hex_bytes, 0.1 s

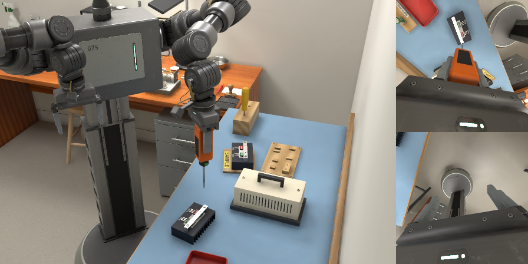R -361 633 1078, 0 100 0, -90 0 -43, 110. L 7 654 997, 0 100 -1, -38 1 92, 42. Base. Camera 941, -1 52 85, 100 1 0

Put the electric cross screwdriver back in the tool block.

800800800800800800000800800800800800800B59800800808
